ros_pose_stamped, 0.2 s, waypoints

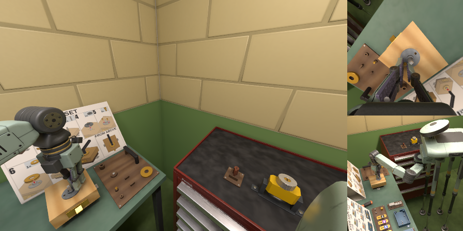R 647 76 92, -1 0 -100, 50 87 -1, 8. Base. Camera 232 -52 475, 75 -51 -42, -57 -82 0
pose: {position: {x: 0.6466, y: 0.0759, z: 0.0920}, orientation: {x: -0.258, y: -0.966, z: 0.002, w: 0.002}}
gripper: {position: 0.0078}
base: {forward: 0.0000, left: 0.0000, turn_left: 0.000}

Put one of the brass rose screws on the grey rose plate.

pose: {position: {x: 0.6465, y: 0.0759, z: 0.0905}, orientation: {x: -0.284, y: -0.959, z: 0.000, w: 0.002}}
gripper: {position: 0.0000}
